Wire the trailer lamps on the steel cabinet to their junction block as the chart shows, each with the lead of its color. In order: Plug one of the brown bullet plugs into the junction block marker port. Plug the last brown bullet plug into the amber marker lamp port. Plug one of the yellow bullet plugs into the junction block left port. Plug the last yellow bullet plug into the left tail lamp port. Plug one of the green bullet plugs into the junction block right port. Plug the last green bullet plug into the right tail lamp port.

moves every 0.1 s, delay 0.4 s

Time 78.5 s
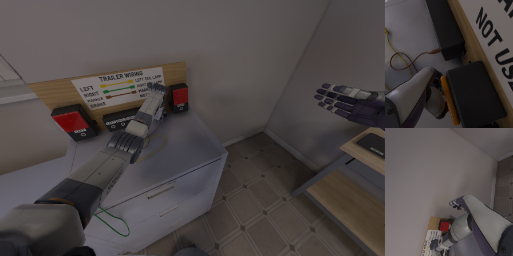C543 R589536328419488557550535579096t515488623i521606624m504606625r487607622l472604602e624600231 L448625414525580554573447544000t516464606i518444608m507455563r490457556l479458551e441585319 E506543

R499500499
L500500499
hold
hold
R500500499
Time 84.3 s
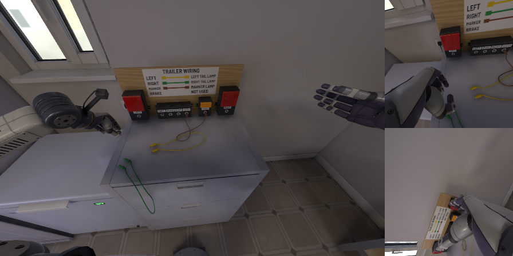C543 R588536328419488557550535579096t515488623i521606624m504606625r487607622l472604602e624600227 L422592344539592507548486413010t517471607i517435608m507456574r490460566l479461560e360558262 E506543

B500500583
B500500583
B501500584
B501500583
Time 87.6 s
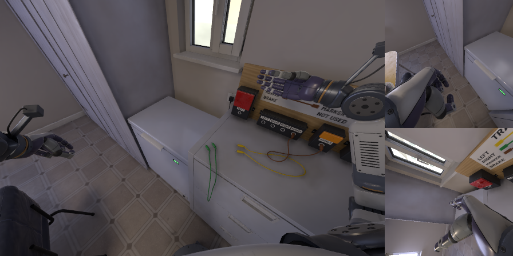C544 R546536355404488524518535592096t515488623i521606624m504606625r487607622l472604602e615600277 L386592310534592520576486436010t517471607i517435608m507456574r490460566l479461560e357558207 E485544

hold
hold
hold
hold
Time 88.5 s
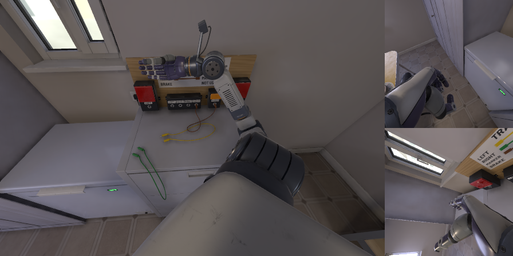C545 R458535359410488459458535583096t515488623i521606624m504606625r487607622l472604602e560599340 L360591224514592537599486497010t517471607i517435608m507456574r490460566l479461560e401558126 E447546

Ri496500500m500461491r500472499l501485506
Ri495500500m501444468r501440477l505454502
Rm502454454r502442452l507437477
Ri498500500m502477460r505466448l506453454
Rm501494479r503492468l504481457
Rr500500488l500499479
Rl501500496
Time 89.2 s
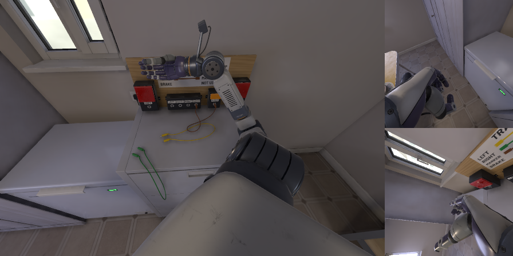C545 R458535359410488459458535583078t515488623i517605624m505556605r485558611l473571608e560599340 L360591224514592537599486497010t517471607i517435608m507456574r490460566l479461560e401558126 E447546

R500500502503501500500t500509501i500491501l501501498
R499500507509504500500t500512501i500489501
R498500512516507499500t500513501i500487500
R498501516522509498500t500510497i499487491
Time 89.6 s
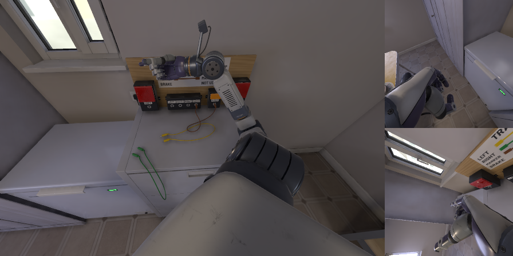C545 R458535359410488459458535583072t515488623i516605624m506544575r491540567l478538562e560599340 L360591224514592537599486497010t517471607i517435608m507456574r490460566l479461560e401558126 E447546

R498501519527510497500t500511490i500486484
R498501519529511496500t501513483i501488484
R499500518529511496500t501510486i502490491
R499500516528510495500t501511491i502490497
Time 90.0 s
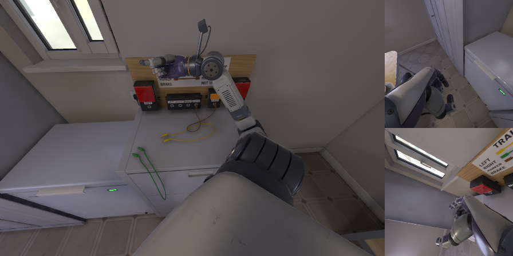C545 R458535362408493463462525589054t515499624i516594625m506544575r490540567l479539560e560599340 L360591224514592537599486497010t517471607i517435608m507456574r490460566l479461560e401558126 E447546

R500499515528510494500t500511497i501488500
R500498514529510494500t501511499i500495500
R500499513528510493500t501508499i500495500
R500499512528510492500t500500499i501496498m500500499r500500499l500500499
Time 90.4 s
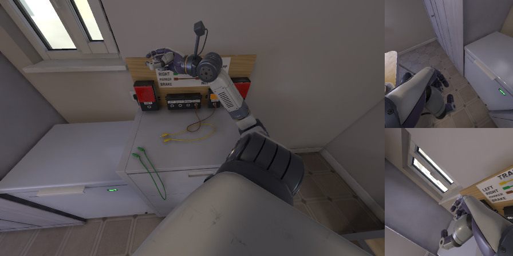C545 R457536371403511479477485596028t517516608i517575608m506544575r490540567l479539560e562598340 L360591224514592537599486497010t517471607i517435608m507456574r490460566l479461560e401558126 E447546

R501499511527510492500t499495500i500498500e506495500
R501499509524508493500t500500501
R500499506518506495500t501503500m500500501
R500500503509503497500
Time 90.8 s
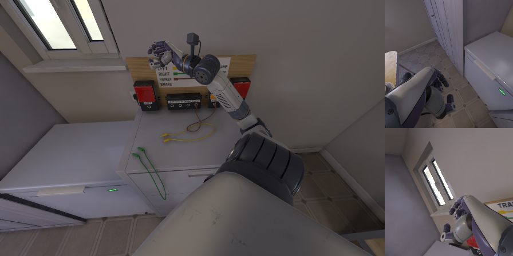C545 R457536377403524497486454588013t517527607i517567608m506544575r490540567l479539560e563597340 L360591224514592537599486497010t517471607i517435608m507456574r490460566l479461560e401558126 E447546

Rt500504498i501495498m500500499
Rt500501500i500499500m500501500
R500500500500500501500m500501500
Rt500500501i500502501m500500501
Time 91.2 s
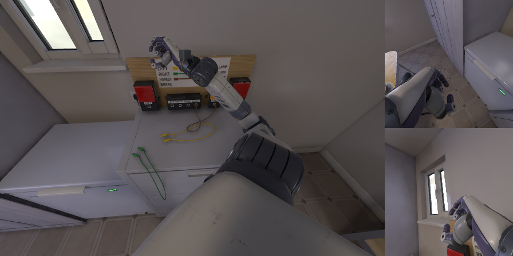C545 R457536381407531519489427568012t518527607i517565608m506543574r490540566l479539559e565595340 L360591224514592537599486497010t517471607i517435608m507456574r490460566l479461560e401558126 E447546

Ri500501500
hold
R500499501501500499500
R500499501503501499500
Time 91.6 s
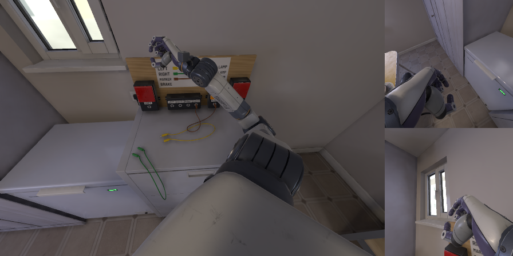C545 R457536381407531519489427567010t518529606i518564608m506544574r490540566l479539559e565595340 L360591224514592537599486497010t517471607i517435608m507456574r490460566l479461560e401558126 E447546

R500500502507503498500
R500500503511504496500
R500499504516505494500
R500499504520506492500
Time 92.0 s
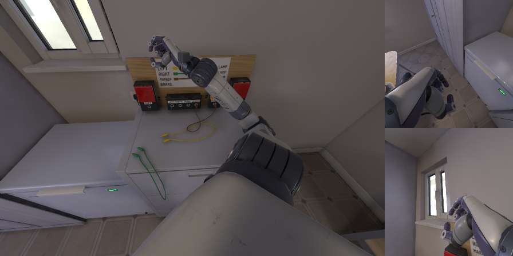C545 R457536382407531520489425566009t518529607i518564608m506544574r490540566l479539559e565595340 L360591224514592537599486497010t517471607i517435608m507456574r490460566l479461560e401558126 E447546

R500498504525508491500
R500497504529509489500
R499498504533510487500
R498498503537511485500
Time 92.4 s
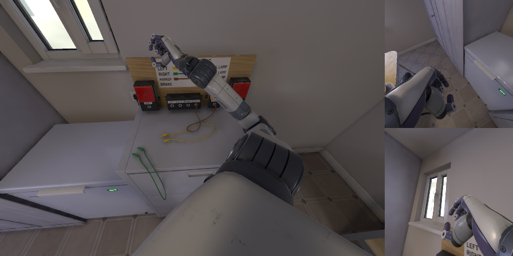C545 R457536384412533533487414550009t518529607i518564608m506544574r490540566l479539559e566594340 L360591224514592537599486497010t517471607i517435608m507456574r490460566l479461560e401558126 E447546

R497498501540512483500
R496498498544513482500
R495499495547514481500
R494501492550514479500
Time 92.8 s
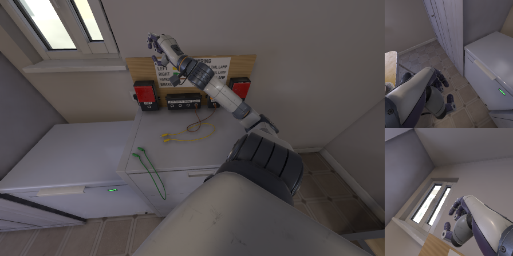C545 R458535386422528555477404516009t518529607i518564608m506544574r490540566l479539559e567593341 L360591224514592537599486497010t517471607i517435608m507456574r490460566l479461560e401558126 E447546

R492502489553514478500
R489505486556514477500
R487509482558513476500
R485515478560512475500
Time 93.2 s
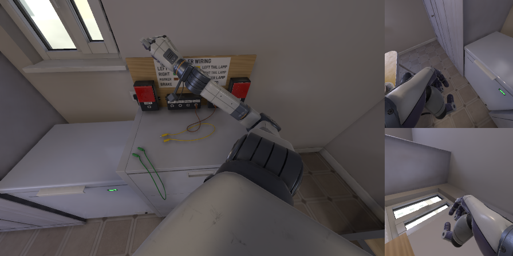C545 R457533386440502580451420465009t518529607i518564608m506544574r490540566l479539559e568591341 L360591224514592537599486497010t517471607i517435608m507456574r490460566l479461560e401558126 E447546

R484521475562511475500
R483527474564509475500
R484534474564506476500
R485542474563504475500
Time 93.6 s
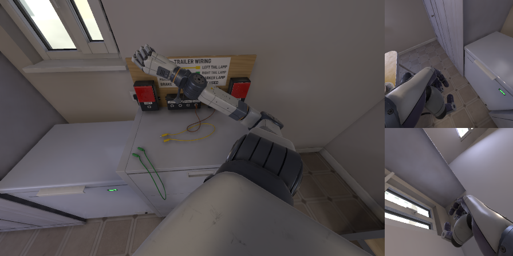C545 R452534379448457574424484437009t518529607i518564608m506544574r490540566l479539559e570589341 L360591224514592537599486497010t517471607i517435608m507456574r490460566l479461560e401558126 E447546

R487549476563501475500
R490554479562498474500
R494559484561496475500e504491502
R499562489558494475500e503493501
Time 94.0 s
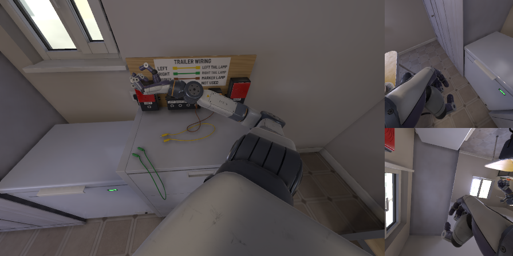C545 R444548365431430518428565476009t518529607i518564608m506544574r490540566l479539559e571587341 L360591224514592537599486497010t517471607i517435608m507456574r490460566l479461560e401558126 E447546

R504564494556491474500e503494501
R510563500553490473500e503491502
R514561505549489474500e503493502
R518556509544488475500e502494501
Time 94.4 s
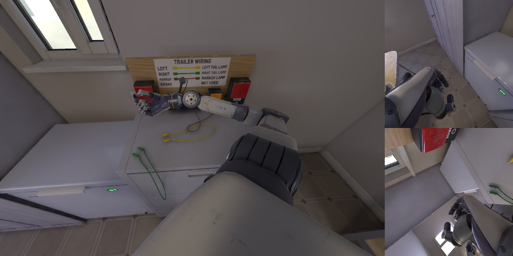C545 R441569356413459471451581533009t518529607i518564608m506544574r490540566l479539559e573584341 L360591224514592537599486497010t517471607i517435608m507456574r490460566l479461560e401558126 E447546

R520550513540488475500e503495501
R522543515536488476500e500494502
R523538516533488477500e501496501
R522531517528489480500e501496501
